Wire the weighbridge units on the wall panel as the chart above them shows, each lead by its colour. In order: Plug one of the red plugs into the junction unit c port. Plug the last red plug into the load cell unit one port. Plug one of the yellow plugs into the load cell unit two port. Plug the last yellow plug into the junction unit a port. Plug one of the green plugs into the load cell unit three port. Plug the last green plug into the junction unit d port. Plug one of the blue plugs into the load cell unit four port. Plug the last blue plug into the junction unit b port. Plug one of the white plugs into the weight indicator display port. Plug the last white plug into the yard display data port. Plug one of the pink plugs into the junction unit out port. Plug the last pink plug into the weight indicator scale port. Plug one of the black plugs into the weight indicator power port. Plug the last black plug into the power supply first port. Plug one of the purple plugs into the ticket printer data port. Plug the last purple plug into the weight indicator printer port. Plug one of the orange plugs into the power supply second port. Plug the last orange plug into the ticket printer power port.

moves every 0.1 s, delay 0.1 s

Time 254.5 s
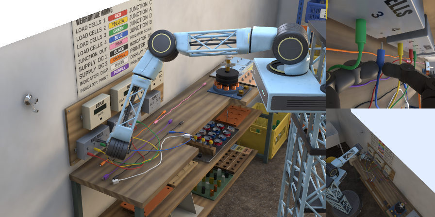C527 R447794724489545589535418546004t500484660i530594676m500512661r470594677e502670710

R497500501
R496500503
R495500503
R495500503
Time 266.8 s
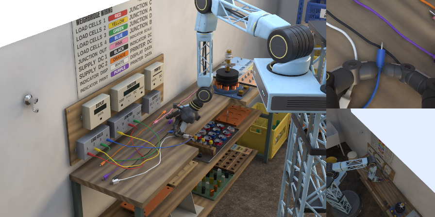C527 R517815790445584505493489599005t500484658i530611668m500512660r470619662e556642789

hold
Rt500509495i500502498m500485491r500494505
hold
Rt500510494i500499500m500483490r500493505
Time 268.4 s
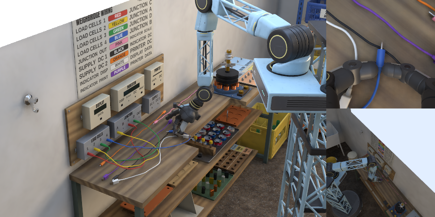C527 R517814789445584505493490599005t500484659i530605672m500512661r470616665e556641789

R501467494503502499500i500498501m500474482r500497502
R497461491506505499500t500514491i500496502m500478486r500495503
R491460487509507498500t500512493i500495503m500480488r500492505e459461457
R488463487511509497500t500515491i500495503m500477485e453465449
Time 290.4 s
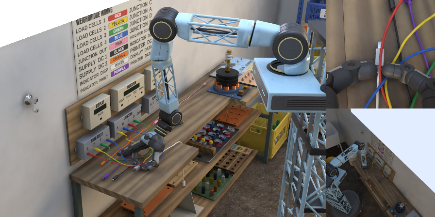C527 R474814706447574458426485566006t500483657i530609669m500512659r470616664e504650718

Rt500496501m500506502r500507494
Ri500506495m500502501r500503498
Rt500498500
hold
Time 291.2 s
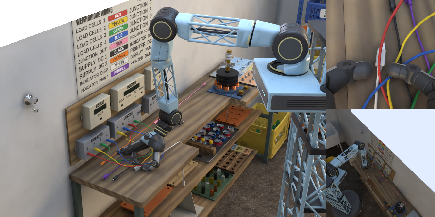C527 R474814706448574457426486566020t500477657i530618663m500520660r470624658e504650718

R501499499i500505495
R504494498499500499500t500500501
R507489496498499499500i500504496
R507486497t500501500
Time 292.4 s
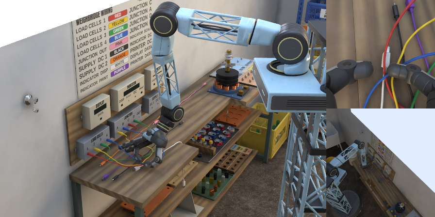C527 R477809705449574455425488565020t500477658i530625657m500520660r470624658e505644719

R493511503500506499500
R495510502501504500500
R498511501
R499510500
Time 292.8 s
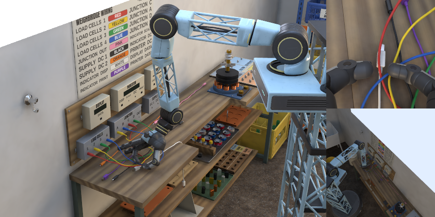C527 R474812706447574459430488570020t500477658i530625657m500520660r470624658e504647719

R500506500
hold
hold
hold
R500501500
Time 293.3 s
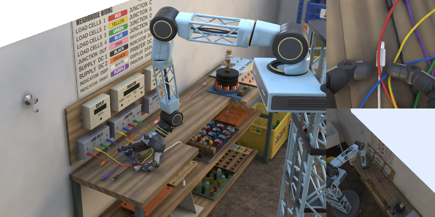C527 R474814706446574460430488571020t500477658i530625657m500521660r470624658e504649719

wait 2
Rt500503500m500496500r500501499
Rt500505500m500495500
hold
Rt500504500m500499500
Rt500503500
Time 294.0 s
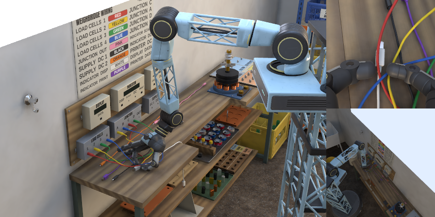C527 R474814706446574460430487571014t500481658i530625657m500519660r470623659e504649719

Rt500503500
Rt500503500
Rt500504500
hold
Rt500504500
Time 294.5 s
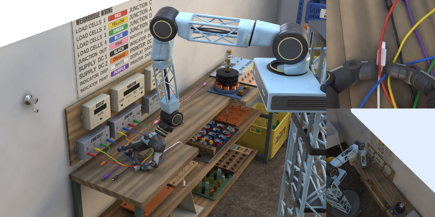C527 R474814706446574460430487571012t500485658i530625657m500520660r470623659e504649719

hold
Rt500503500
Rt500504500
Rt500499499
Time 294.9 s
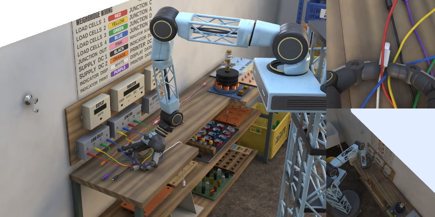C527 R474815706446574460430487571009t500488658i530625657m500520660r470623659e504649719

Rt500503497i500497503m500491496r500499500
Rt500507494i500493506m500484492r500496503
Rt500510493i500493506m500480489r500493506
Ri500492506m500482490r500492506
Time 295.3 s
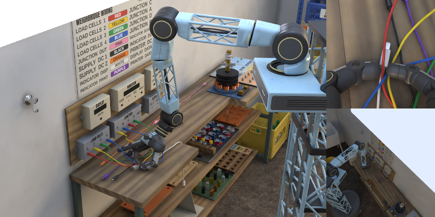C527 R474815706446574460430487571006t500489657i530622659m500518659r470620661e504649719

Ri500492506r500491506
Rt500510493i500492506m500482490r500491507
Ri500492505r500492506
Rt500511493i500492505
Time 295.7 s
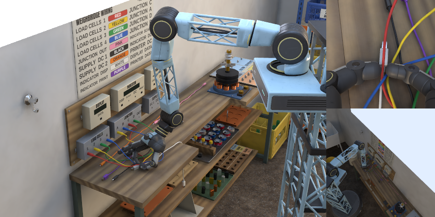C527 R474814706446574461430486571006t500489658i530613666m500518659r470617663e504649718

R501501499498500499500i500492505r500491506
Ri500492505
R500500500500500500500
hold
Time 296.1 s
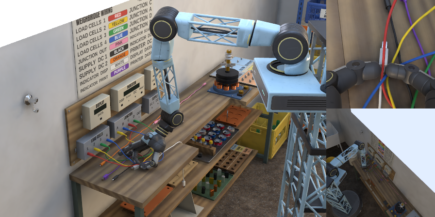C527 R474814707445574461431485571006t500489658i530604672m500517659r470613666e504649718

hold
hold
Ri500499500m500482490r500499501
Rt500507494i500503498m500485492r500502499
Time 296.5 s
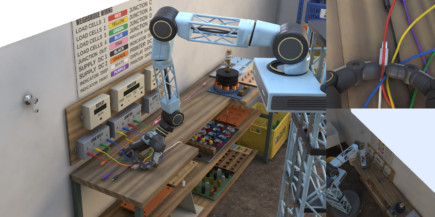C527 R474814707444574463431483571006t500489658i530601674m500517659r470609669e504649717

Rt500498497i500513491m500494497r500508494
Rt500490499i500516490m500502500r500513490
Rt500489500i500517489m500504501
Rt500489501i500515488m500506502r500510491
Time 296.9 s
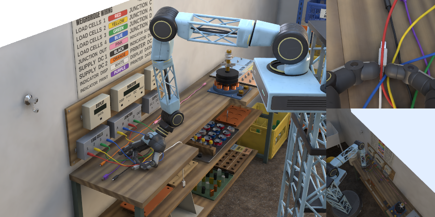C527 R474814707445574462431484571007t500486657i530610668m500516658r470615666e504649718

Rt500495501r500505495
Ri500506495m500502501r500505495
Rm500500501
Rm500499500r500505496
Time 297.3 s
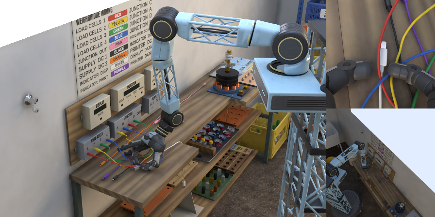C527 R474814707445574461431485571021t500477658i530624657m500521660r470619662e504649718

Ri500499501
Rr500505496
hold
hold
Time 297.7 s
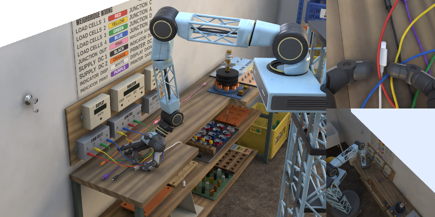C527 R474814707445574461431486571020t500477658i530625657m500520660r470623659e504649718

R503495498498500499500
R506489496
R508485496
R507486497
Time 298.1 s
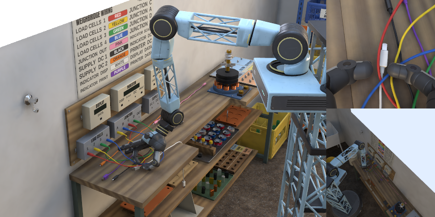C527 R475812706446574460431487571020t500477658i530625657m500520660r470625657e504647719

R504491498
hold
hold
hold
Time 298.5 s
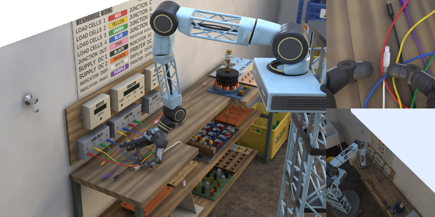C527 R477808705446574460431487571020t500477658i530625657m500520660r470625657e505643719

R496505503499501499500
R492510505499503499500
R492513505
R494512503500502500500
R497511502
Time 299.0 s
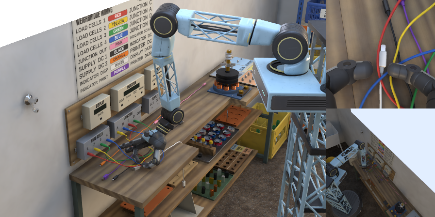C527 R474812706445574461432489573020t500477658i530625657m500520660r470625657e505646720

R499510501
R500506500
hold
hold
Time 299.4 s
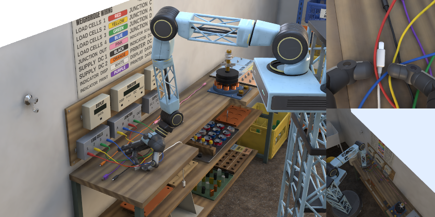C527 R473815707445574461433489573020t500477658i530625657m500520660r470625657e505650721

Rm500500501
R501502500
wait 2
Rt500503501m500497501
Rt500505500m500495500
hold
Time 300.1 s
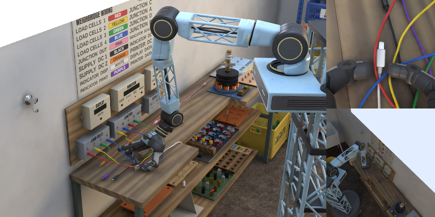C527 R473815707445574461433488573020t500477658i530625657m500520660r470625657e505649721

Rt500504500m500501500
Rt500503500m500501500
Rt500503500
Rt500503500
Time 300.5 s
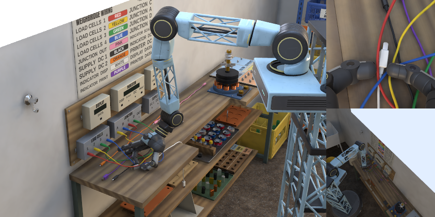C527 R473815707445574461433488573015t500482658i530625657m500520660r470625657e505650721

R500501500t500503500
Rt500504500
hold
Rt500504500
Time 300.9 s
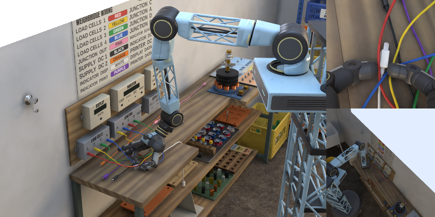C527 R473815707445574461433488573012t500484658i530625657m500520660r470625657e505649720

hold
Rt500504499
Rt500504499
Rt500500499m500498500
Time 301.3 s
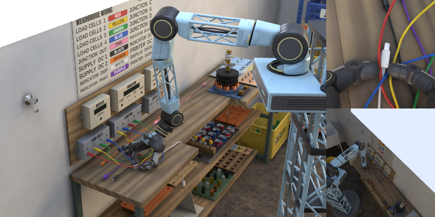C527 R473815707445574461433488573011t500487658i530625657m500521660r470625657e505649721

Rt500503497i500497502m500492497r500497503
Rt500506495i500494505m500486493r500494506
Rt500510493i500492506m500482490r500493506
Rt500509494i500492506m500483491r500491508
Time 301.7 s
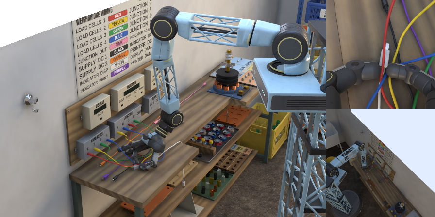C527 R473815707445574461433488573006t500488657i530622660m500518659r470624658e505649721

Ri500492506r500489509
Rt500510494i500492505r500489508
Ri500492505m500483491
Ri500492505
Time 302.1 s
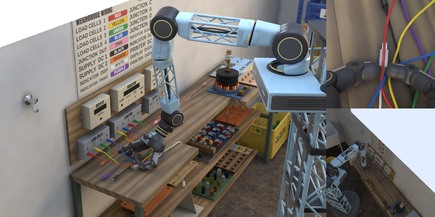C527 R473815707444574462433487573006t500488657i530612666m500518659r470619662e505649720

R500500500500500500500i500492505m500482491r500492506
Ri500492505
Ri500492504r500492506
Rt500511493i500492504m500482490r500492505
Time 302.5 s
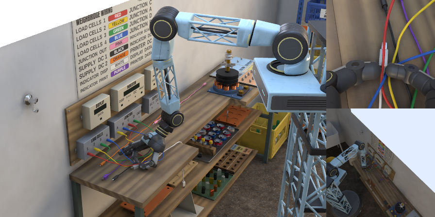C527 R473814707444574463433485573006t500488657i530603672m500517660r470616665e504649719

R500500500500500500500
hold
Ri500498501r500492505
Rr500492505
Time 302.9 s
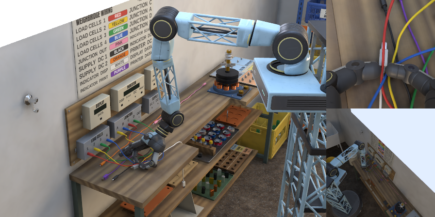C527 R473814708443574464434484573006t500488657i530596676m500517660r470612667e504649718

Rr500494504
Rt500509494i500503498m500484491
Rt500500498i500515492m500493496r500503498
Rt500491500i500524485m500502500r500507495
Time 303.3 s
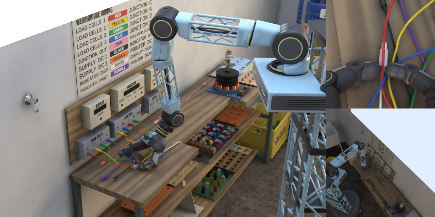C527 R473814708443574464434484573006t500488657i530596675m500517660r470612667e504649719

Rt500488501i500521487m500505501r500508494
Rt500488501i500515489r500507495
Rt500493500i500510492m500506501r500508493
Ri500506495m500502500
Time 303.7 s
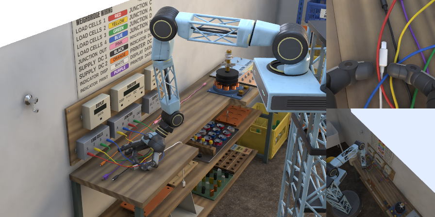C527 R473814707443574464433485573020t500478658i530620661m500521660r470621661e504649719

Rt500498500r500503497
Rt500500501
Rt500500501
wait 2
R506494503497500499500t500501500
R513487506497500498500
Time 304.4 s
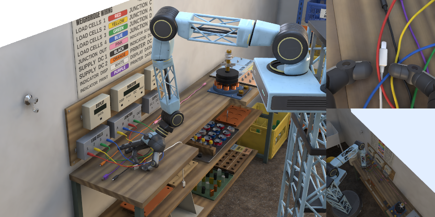C527 R473814707444574463433485573023t500476658i530625657m500522660r470624657e504649719

R517480510
R518478510
R517476511499501500500
R518476512499502500500
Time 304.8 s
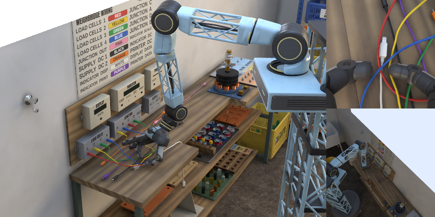C527 R479807711445574462433488574022t500477658i530625657m500522660r470624657e506643724

R516475511499507500500e506478506
R513476508499513500500e505479502
R508479504499518499500m500499500e504481499
R506483503498519499500e503484498
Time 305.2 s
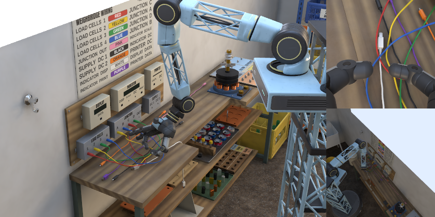C527 R485798715441574467441489580022t500477658i530625657m500522660r470624657e509634726

R504485502498520500500
R504485502499520500500
R504485501499520499500
R504486501499519499500
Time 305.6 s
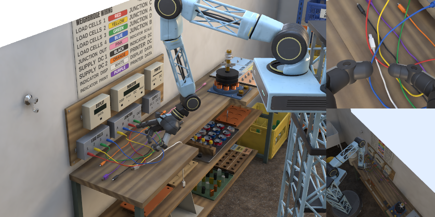C527 R487791717435574482465492593021t500477658i530625657m500521660r470624657e510627725

R504487503499520500500
R505489504499520500500e499491489
R507492505498520499500t500502499i500498502m500497499r500499501e499493490
R508494506498520499500t500501500i500499500m500499500r500501500
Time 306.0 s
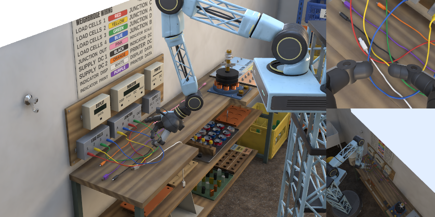C527 R489786718433574499492494600021t500477658i530625657m500521660r470624657e510622722

R509496508499520500500t500502499i500498501m500497499r500499501
R510498509499520500500t500500501i500501499m500501500r500500499
R511500509499520499500
R511500510499520499500t500499500m500501500
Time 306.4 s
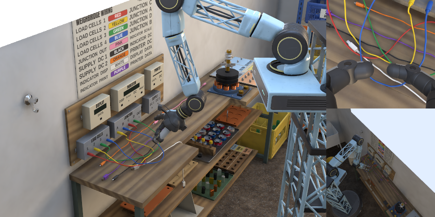C527 R493784722435575516520497598018t500478657i530623658m500519659r470622659e510621720

R511500510499519499500t500501500m500500501r500505496
R511500510499520500500
R510500510499520499500
R510500509499520499500r500503497e499498493
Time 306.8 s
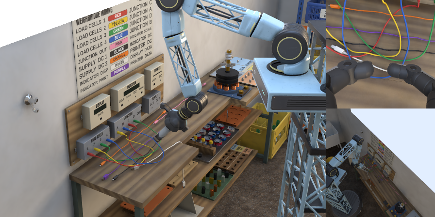C527 R497784726442576531546498589019t500478658i530625657m500520660r470622660e510621719

R510500510499520499500m500499500r500502498
R511500510499520499500r500502498
R510500510499520499500r500503497
R510500511499520499500
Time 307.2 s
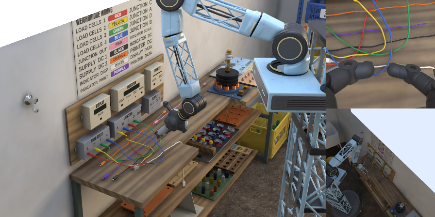C527 R501784730452577543566500575018t500478658i530625657m500520660r470622659e510620718

R510499510499520499500
R510499510499520499500r500504496
R510499511499520499500
R510500511499520499500m500499500r500503497
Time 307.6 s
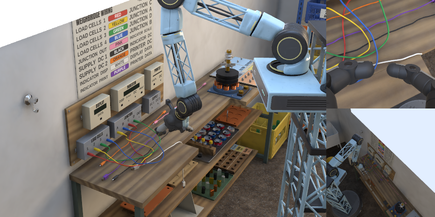C527 R506784734467578553584500554018t500478658i530625657m500519660r470622660e511618719

R510500510499519499500t500501500r500504496
R509500510498519499500
R509501511498520499500
R509503510499520499500
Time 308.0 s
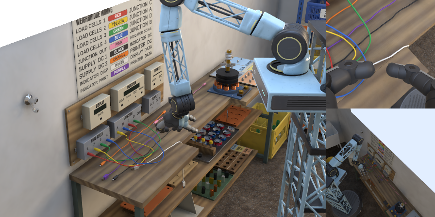C527 R511784739485580558597500525016t500479658i530625657m500519660r470622660e512616721

R507505508499520499500
R506507507499520499500m500499500r500503497
R504510506498520499500r500504496
R504513506498520499500
